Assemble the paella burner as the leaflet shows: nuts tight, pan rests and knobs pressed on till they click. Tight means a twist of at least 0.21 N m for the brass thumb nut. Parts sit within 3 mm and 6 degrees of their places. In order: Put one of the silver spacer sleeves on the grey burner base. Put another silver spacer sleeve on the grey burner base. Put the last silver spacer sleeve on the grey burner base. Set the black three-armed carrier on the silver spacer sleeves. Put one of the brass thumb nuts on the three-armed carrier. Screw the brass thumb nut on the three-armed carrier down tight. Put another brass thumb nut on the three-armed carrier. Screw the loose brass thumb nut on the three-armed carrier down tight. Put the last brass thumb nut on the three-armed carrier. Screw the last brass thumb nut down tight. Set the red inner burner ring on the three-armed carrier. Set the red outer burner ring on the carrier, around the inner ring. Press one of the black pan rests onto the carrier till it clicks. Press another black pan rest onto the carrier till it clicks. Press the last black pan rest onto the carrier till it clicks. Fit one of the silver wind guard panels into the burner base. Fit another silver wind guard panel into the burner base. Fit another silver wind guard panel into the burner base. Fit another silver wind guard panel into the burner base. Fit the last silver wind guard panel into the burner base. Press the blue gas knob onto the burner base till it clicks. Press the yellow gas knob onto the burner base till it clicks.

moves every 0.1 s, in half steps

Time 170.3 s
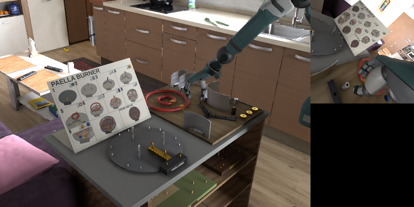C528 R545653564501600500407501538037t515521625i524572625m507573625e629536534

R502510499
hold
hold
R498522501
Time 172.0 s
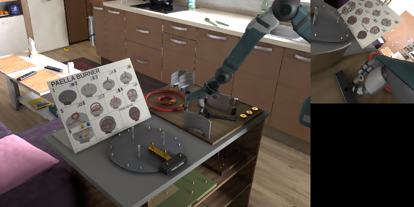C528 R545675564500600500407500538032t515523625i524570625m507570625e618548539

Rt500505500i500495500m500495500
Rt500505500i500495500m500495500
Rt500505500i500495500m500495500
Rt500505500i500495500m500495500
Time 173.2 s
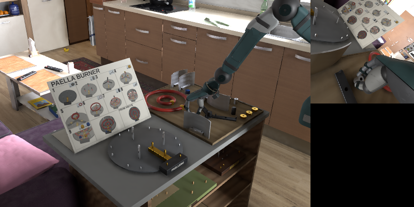C528 R545675564500600500407500538012t516534624i524561625m506561625e618548539

Rt500511497
hold
hold
R500474500
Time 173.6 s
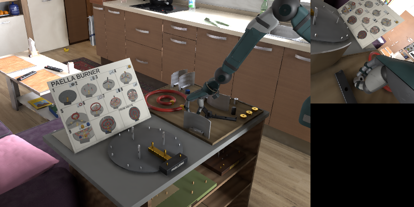C528 R545674564501600500407501538012t515534624i524560625m506561625e618548539

R500444500
R502418499
R500406497
R491398491500498500500
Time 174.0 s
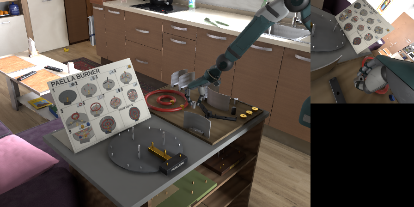C528 R545657564500600500407500538012t515534624i524560625m506562625e625539535

R482400478500496500500
R463422455500490500500
R444452432500484500500
R431480416500480500500
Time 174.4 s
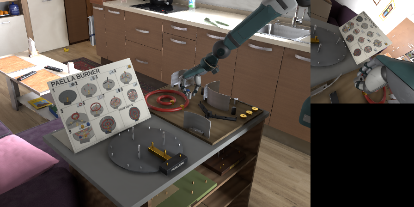C528 R536643554500600500404500529012t515534624i524560625m506562625e630533529

R426494410500480500500
R428500409500482500500
R427500407500482500500
R427500407500482500500
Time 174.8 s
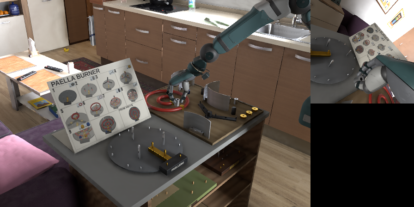C528 R521643535501600500401501516012t515534624i524560625m506562625e622538523

R427500407500482500500
R430500408498484501500
R430500408500486503500
R428500409500486503500
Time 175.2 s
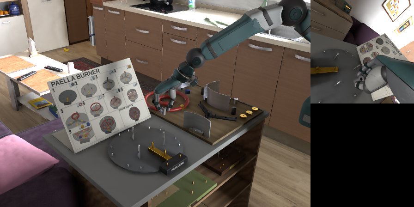C528 R506643517500600500400500504012t515534624i524560625m506562625e614547517

R428500409500486500500
R428500409500486500500
R431502409500486503500
R435508416500488503500
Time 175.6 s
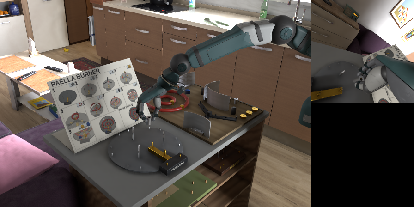C528 R491643498501600500400501494012t515534624i524560625m506562625e605561509

R444516427500490503500
R459532448
R475546469498496501500t501510497i499494498m500493497
R489550488
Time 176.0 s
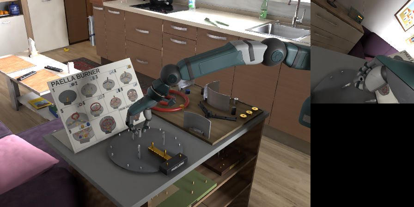C528 R483650489501600500401501490012t515534624i524560625m506561625e598579504

R497542495
R500524500
R500508500
hold
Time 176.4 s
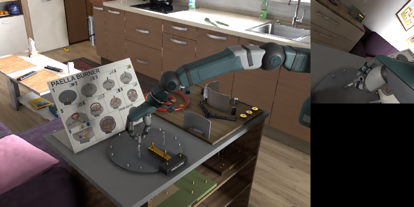C528 R483655488500600500401500490012t516534624i524560625m506561625e597583504

hold
R503500500
R503504500
R503506500
R503508500
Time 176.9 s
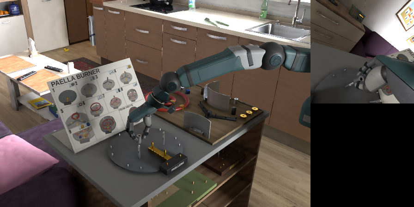C528 R484656488500600500401500490012t516534624i524560625m506561625e597583504

R506506501
R506506501
R503508500
R501512502
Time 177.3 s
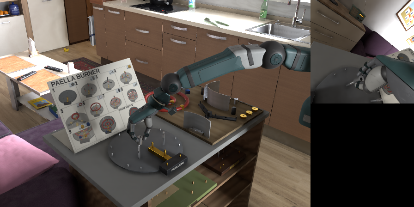C528 R484657488500600500401500490012t516534624i524560625m506561625e598582504

R500512500
R500510500
R500510500
R501512502
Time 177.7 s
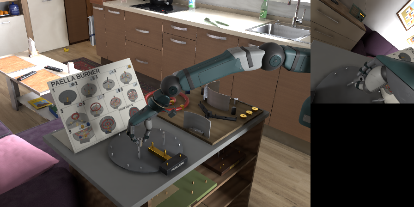C528 R484659489500600500401500490012t516534624i524560625m506561625e597583504

R503514500500500500500
R502514499
R502514499
R503514500
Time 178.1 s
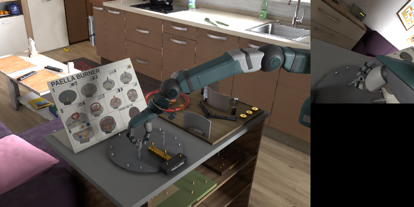C528 R484662489500600500401500490012t516534624i524560625m506562625e597585504

R503514500
R504514499
R503514500
R503514500
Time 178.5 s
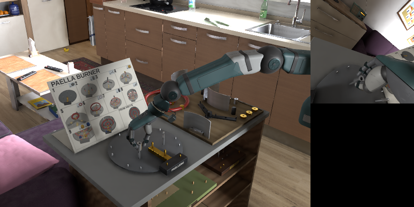C528 R484664489500600500401500490012t516535624i524561625m506562625e597586504

R503496500i498493498m500491496
R503490500
hold
hold
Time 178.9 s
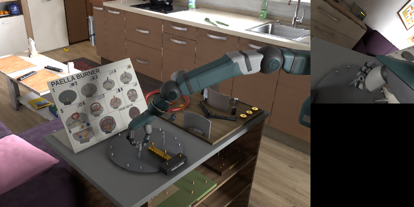C528 R484664489500600500401500490012t516534624i524561625m507562625e597586504

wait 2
R504500499
R504506499
R506510501
R506512501
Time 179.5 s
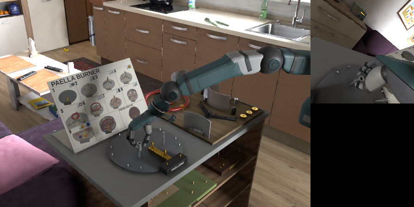C528 R484664488500600500401500490012t516535624i524561625m507562625e597586504

R506514501
R504516499
R504516499
R506514501
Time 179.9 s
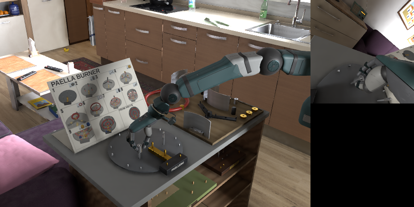C528 R484667488500600500401500490012t516535623i524561625m507563625e597588504

R506514501t501508498
R506514501
R506516501
R506516501
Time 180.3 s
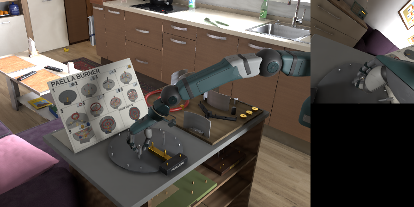C528 R484669489499600500401499490012t516535624i524561625m507563625e596589504

R506516501
R506516501
R506516501
R506516501
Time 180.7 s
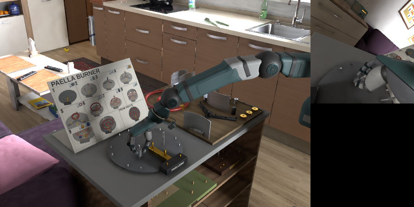C528 R484671489499600500401499490012t516535624i524562625m507563625e596591504

R506516501
R506516501
R506514501
hold
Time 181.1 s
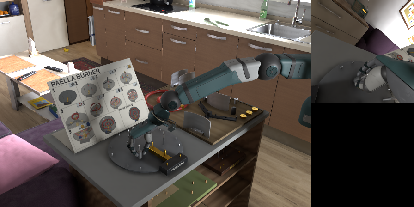C528 R484674489499600500401499490012t516535624i524562625m507563625e596593504

hold
hold
R500498500500500500500
hold
hold
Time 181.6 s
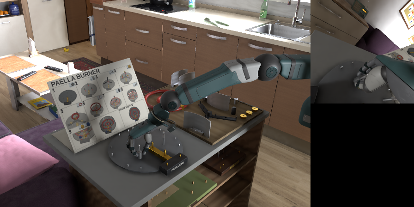C528 R484674489499600500401499490012t516535624i524561625m507562625e596593504

R503500500
R500498500
hold
hold
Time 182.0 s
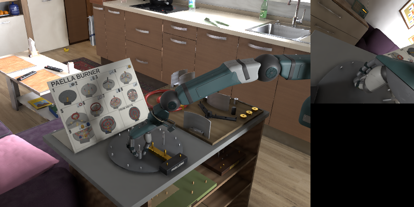C528 R484674488500600500401500490012t516534624i524561625m507562625e596594504

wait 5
Rt500507498i499494498m499492497
Rt500503499i499497499m500497499
Rt500499500i500501500m500501500
Rt500497500i500503500m500503500
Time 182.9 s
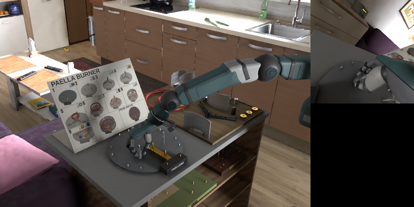C528 R484674488500600500401500490014t516533624i524562625m507563626e596594504

Rt500495500i500505500m500505500
Rt500491500i500509500m500508500
Ri500507500m500506500
Rt499495500i500504500m500503500
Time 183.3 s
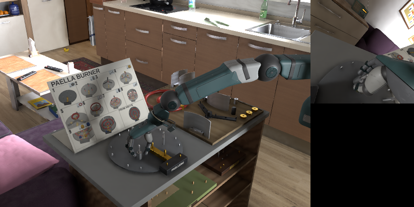C528 R484674488500600500401499490030t516525624i524570625m507570626e596593504

hold
hold
R500500500
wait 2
R504476499
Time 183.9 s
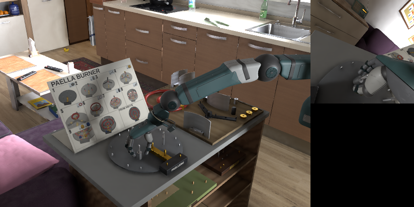C528 R484673488500600500401500490032t515524624i524571625m507571625e596594504

R508450501
R506420501
R504408502
R511400512500500497500
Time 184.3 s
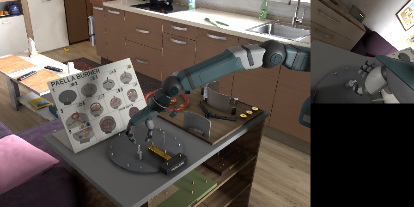C528 R485657489499600500401499490032t515524624i524571625m507571625e598581504

R526404526500502497500
R547428550500506500500
R569458569500510500500
R578484579499512498500
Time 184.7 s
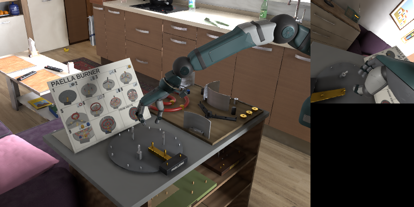C528 R496644500499600500400499495032t515524624i524571625m507571625e605560508

R579494581500512497500
R581500583500512497500
R580500585500514497500
R580500585499514498500
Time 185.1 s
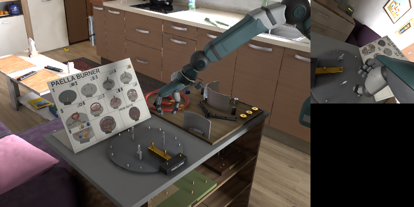C528 R513644516500600500400500505032t515524624i524571625m507571625e615545515

R580500585500516500500
R580500585502516499500
R581500587500516497500i500499500m500499500
R580500585500516497500
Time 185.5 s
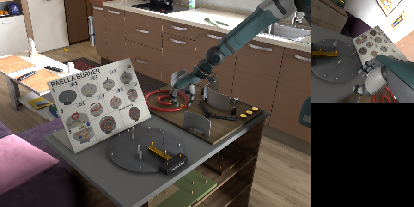C528 R529643534500600500401500516032t515524624i524570625m507570625e625536521

R580500585500518497500
R581500587502518499500
R580500588500520500500
R580498588500522500500
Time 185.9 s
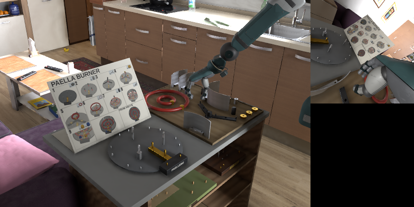C528 R546643551499600500405499530031t515524624i524570625m507570625e634530526

R580498585500522497500
R583500586500522497500
R582500589502522499500
R582500589502524499500
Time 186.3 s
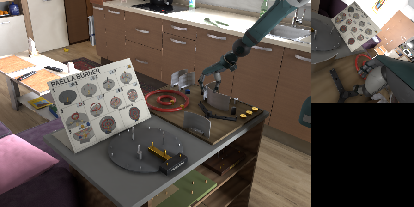C528 R563643568500600500411500545031t515524624i524570625m507570625e642526531

R581500587502524499500
R581500587502524499500
R582498589500526497500
R582498589499526498500
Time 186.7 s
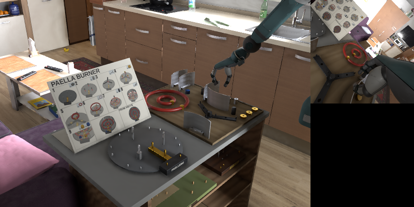C528 R579643584500600500420500560031t515524624i524570625m507570625e649524535

R584500588500526500500
R580502585502526499500
R575508579502524499500
R560524563502518499500
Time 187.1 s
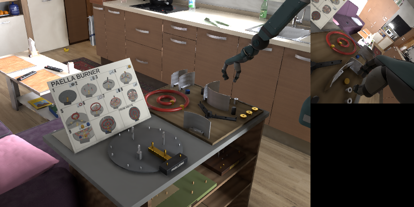C528 R594644600500600500432500573031t515524624i524570625m507570625e655523540

R544542548502512499500
R524550527502508499500
R511546512
R505530504
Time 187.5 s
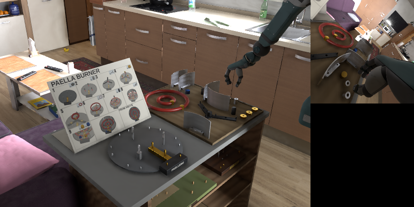C528 R598654605500600500435500576031t515524624i524570625m507570625e652527547

hold
R501500502500500500500
R500498500
R500504500
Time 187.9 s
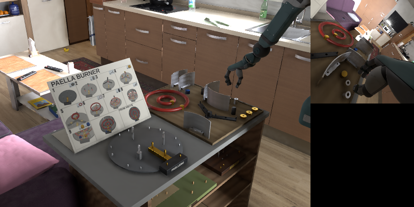C528 R599654605500600500435500576031t515524624i524570625m507570625e651528548

R494524502
R489544505
R489558505
R495564503
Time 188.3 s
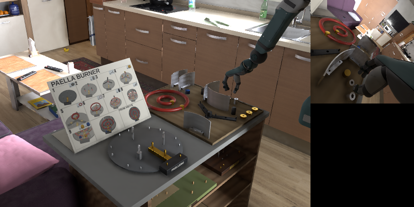C528 R597664606500600500435500576031t515524624i524570625m507570625e647533553

R498560501
R500552500500500500500
R499538498
R500528500
